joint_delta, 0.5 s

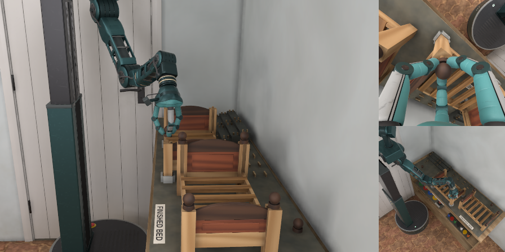R joints 59 37 80 -15 -80 -159, 335 -483 199, -1 0 -100, -14 99 0, 17, tips 0 -14 152, 16 9 152, -16 9 151. Torso joints 811. Base. Camera 282 -1634 580, 10 95 -30, 99 -10 2

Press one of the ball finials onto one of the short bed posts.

R502492481500532507485t500513493i481489489m517492491 B500500500
